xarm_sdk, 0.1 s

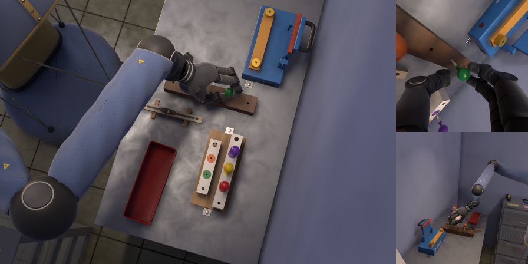R 721 211 876, 57 30 -76, 34 76 55, 18, tips 0 -21 177, 15 20 178, -15 19 178. Base. Camera 871 -127 2225, -11 14 -98, 81 59 -1
arm.set_servo_cartesian([721.1, 210.5, 876.3, 144.0, 19.2, 142.3])
arm.set_gripper_position(103)
arm.move_thumb(0.0, -21.2, 176.9)
arm.move_index(15.2, 20.4, 178.2)
arm.move_middle(-15.2, 18.9, 178.4)
base.move(0.0, 0.0, 0.0)

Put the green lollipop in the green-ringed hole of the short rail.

arm.set_servo_cartesian([721.7, 210.5, 886.6, 144.0, 19.2, 142.3])
arm.set_gripper_position(11)
arm.move_thumb(0.0, -12.6, 173.9)
arm.move_index(15.2, 14.3, 176.3)
arm.move_middle(-15.2, 16.4, 176.2)
